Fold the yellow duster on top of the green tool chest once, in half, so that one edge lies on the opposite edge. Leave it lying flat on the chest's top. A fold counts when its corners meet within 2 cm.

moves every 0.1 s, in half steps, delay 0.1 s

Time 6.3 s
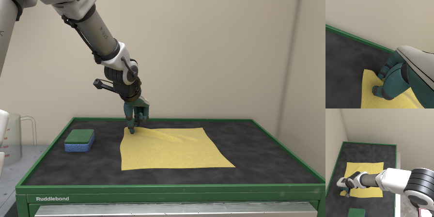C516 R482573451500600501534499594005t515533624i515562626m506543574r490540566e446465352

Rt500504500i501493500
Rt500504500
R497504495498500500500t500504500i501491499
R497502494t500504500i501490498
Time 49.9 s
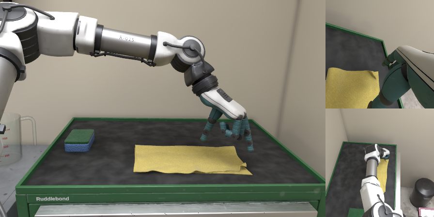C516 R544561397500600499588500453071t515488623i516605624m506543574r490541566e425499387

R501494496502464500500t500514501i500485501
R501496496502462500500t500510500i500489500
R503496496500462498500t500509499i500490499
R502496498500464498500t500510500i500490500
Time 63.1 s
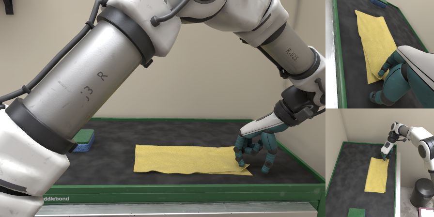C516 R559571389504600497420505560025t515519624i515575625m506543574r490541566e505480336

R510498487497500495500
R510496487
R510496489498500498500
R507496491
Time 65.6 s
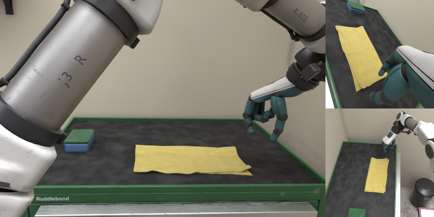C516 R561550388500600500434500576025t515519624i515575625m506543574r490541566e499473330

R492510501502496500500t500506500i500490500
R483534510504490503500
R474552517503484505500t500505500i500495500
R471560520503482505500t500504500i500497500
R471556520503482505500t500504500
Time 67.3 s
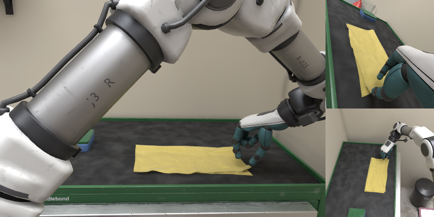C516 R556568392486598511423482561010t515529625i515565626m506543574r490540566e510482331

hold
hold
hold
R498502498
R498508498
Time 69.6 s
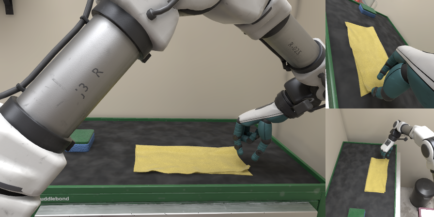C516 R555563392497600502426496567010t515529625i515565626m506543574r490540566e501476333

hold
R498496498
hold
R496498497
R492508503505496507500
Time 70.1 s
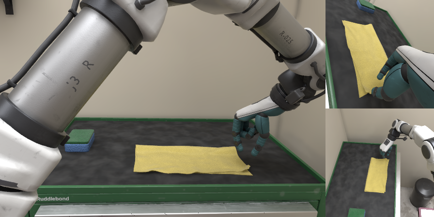C516 R555562392500600500427500568010t515529625i515565626m506543574r490540566e500475333

R487518508511492512500
R487526508512488514500
R485524508511490512500
R489520505507494507500
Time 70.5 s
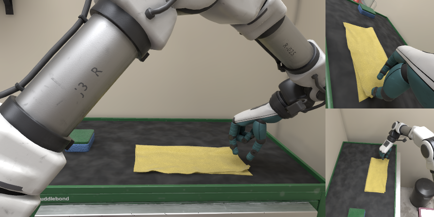C516 R553566394493600506423491564010t515529625i515565626m506543574r490540566e504478334

R496516497
R503512494
R505508493
R507504491
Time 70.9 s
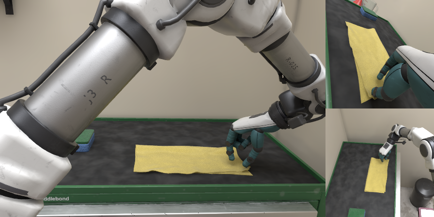C516 R552570395489599509422486561010t515529625i515565626m506543574r490540566e507481334

R507502491
R505500493498500498500
R503500494497500495500
R501502496497500495500
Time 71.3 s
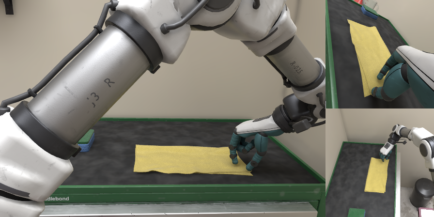C516 R554572393490599508422488561010t515529625i515565626m506543574r490540566e508481334

R499502496497500495500
R499504496497500495500
R498504498t500498500
R498504498
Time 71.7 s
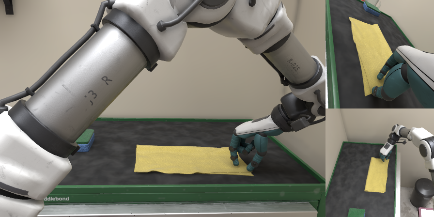C516 R554572393493600506422491562008t515531624i515565626m506543574r490540566e507481334

Rt500496501
hold
R498504498500500500500
Rt500495501
hold
R499504496500500500500
R498504498497500495500t500494501
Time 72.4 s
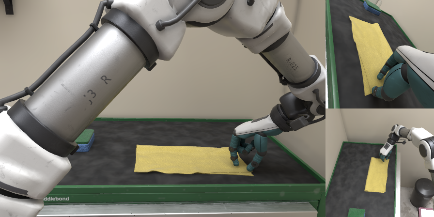C516 R554573393494600505422492562008t515531624i515565626m506543574r490540566e507481335

R496504499493500493500
R496502499491500491500t500493501
R498502498493500489500
R498502498497500494500t500494501
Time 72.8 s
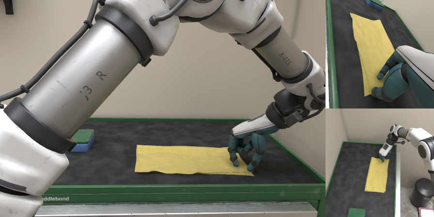C516 R554573393501600500421501562011t515528624i515564625m506543574r490540566e504479336

hold
Rt500498501
Rt500499501i500501500
hold
Rt500503500i500499500
R496502499t500507498i500495499m500500499r500500499
R494502499t500511497i501491498m500500497r500500497
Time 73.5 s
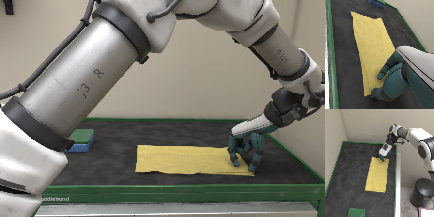C516 R554573393502600499421502562010t515528625i515563625m506543574r490540566e503479336

R494502499t501511497i502491498
R494502499i501494498m500500497r500500497
Rt500504499i500496499m500500497r500500497
Rm500500497
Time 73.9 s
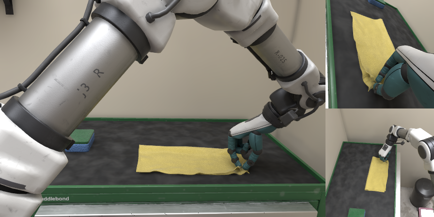C516 R554573393502600499421502562000t516538622i517554623m506543570r490540562e503478337

R498498498t500502500m500500497r500500497
Rt500503500i500498500m500500497
Rm500500497r500501497
Rt500501500i500499500m500500497
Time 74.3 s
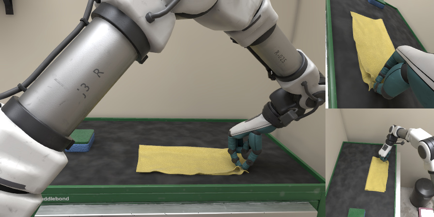C516 R554573393502600499421502562000t516539622i517554624m506544566r490541559e503478337

Rt500499501i500501501m500501498r500501499
Rm500501500
R498500498498500500500t500498501i500502501m500500501r500500501
R499500496t499494501i499506501m500499503r500500504
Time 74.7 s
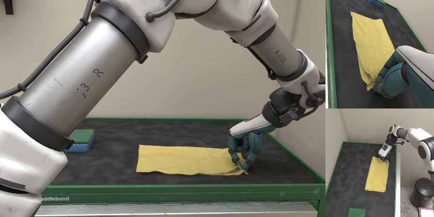C516 R554573393502600498421503562000t516539623i517554624m506544565r490542558e503479337

R501500496498500498500t499489501i498512501m500500503r500499506
R501500494t499488501i498514501m500500508r500498507
R501500496t500489501i499513501r500499505
R501500496498500498500t500492500i499510501
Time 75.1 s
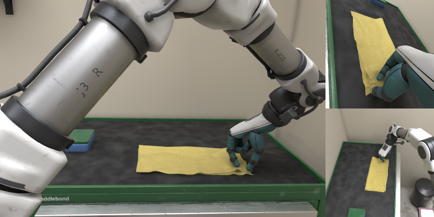C516 R554573393503600498421504562012t515527624i516564624m507544573r490540565e503478337

R501500496i499509501
R499500496t500498500
Rt500501500i499507501
Rt501507499i500499500r500500499
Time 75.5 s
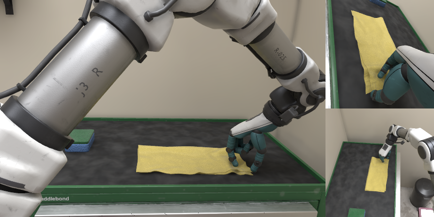C516 R554573393504600497421505562018t515523624i515569625m507544574r490540566e503478337

Rt501511498i501493499m500500497r500500497
Rt501510498i501491498
Ri501493499m500500497r500500497
Rm500500497r500500497
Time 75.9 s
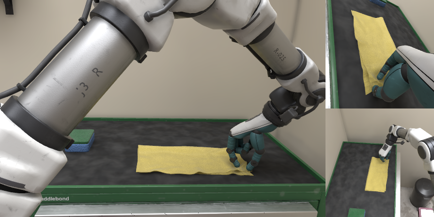C516 R554573393504600497421505562004t516533622i516562623m507544571r490540563e503478337

Rt500499501i500501501m500500497r500500497
Rt499498501i499503501m500500497r500500497
Rt499498501m500500497r500501498
Ri499503501m500500499r500501500
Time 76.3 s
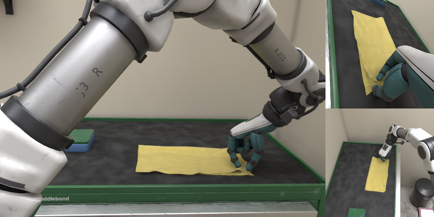C516 R554573393504600497421505562004t516533623i516561624m507544567r490540560e503478337

Rt500497501i500504501m500500501r500501501
R498498498t500493501i499508501m500500502r500500503
Rt500489501i499512501m500500502r500499505
Rt500489501i499512502m500500502r500499505
Rt500491500i500511501m500500502
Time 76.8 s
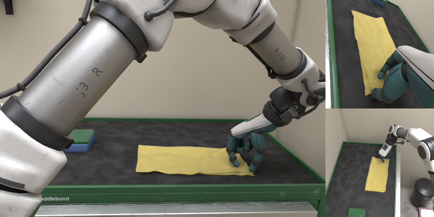C516 R554573393504600497421505562016t515524624i515567624m507544569r490540564e503478337

R498500498t500496500i500509501m499500502r500500502
Ri500509501m499500505
Ri499507501
Ri499507501m500500502
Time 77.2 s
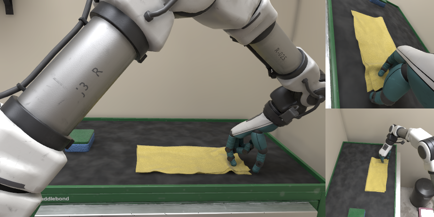C516 R555573393504600497421505562025t515518624i515574625m506544574r490540566e503478337

R498502498m500500501
hold
R498502498
hold
R498500498i499504500
hold
R498500498i500502500
R498492498i500501501
R498478498
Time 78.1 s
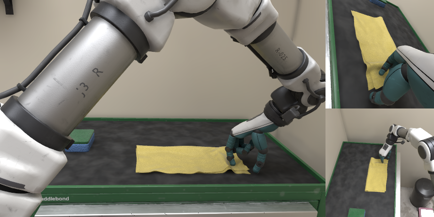C516 R555573392504600497421505562027t515518624i515577625m506544574r490540566e503478337

R498460498500502500500i500499500
R501446496502504500500i500497499
R503442494504508503500i500497499
R503446494505514507500i500498500
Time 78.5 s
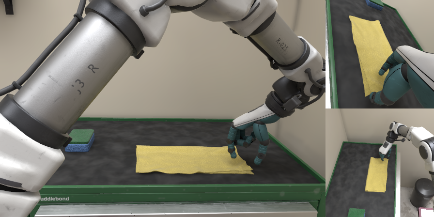C516 R555564392503600498423504563026t515518624i515576625m506544574r490540566e500475334

R503460494505512507500
Ri500499500
R498494498
hold
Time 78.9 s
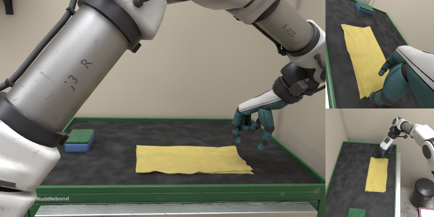C516 R556558392500600500427500568026t515518624i515576626m506544574r490540566e500474332

hold
R501472490500506500500t500491500i500509500
R507446481500512500500
R509432475500516500500
R509434477500516500500
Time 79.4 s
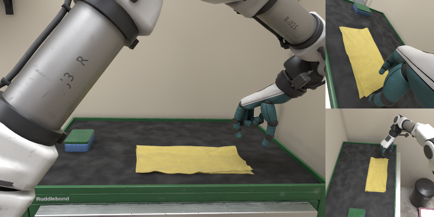C516 R557551389500600500431500572037t515511624i515583625m506544574r490540566e497471329

R507438481500514500500
R504448484500512500500
R504472488
R501488494
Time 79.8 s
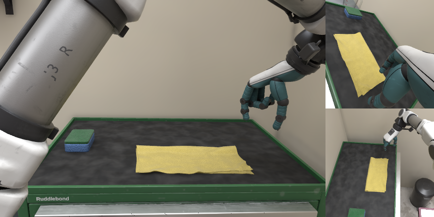C516 R559540386500600500439500579039t515509624i515584625m506544574r490540566e494469327

hold
hold
hold
hold
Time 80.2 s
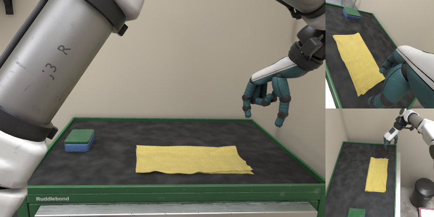C516 R559539386500600500439500579039t515509624i515584625m506544574r490540566e495469327

hold
hold
hold
hold
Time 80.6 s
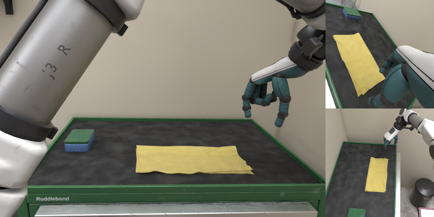C516 R559539386500600500439500579039t515509624i515584625m506544574r490540566e495469327

hold
hold
hold
hold
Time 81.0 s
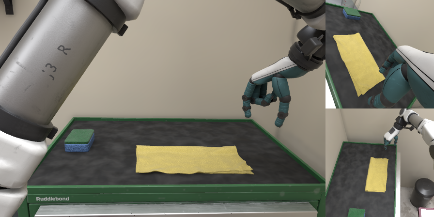C516 R559539386500600500439500579039t515509624i515584625m506544574r490540566e495469327

done
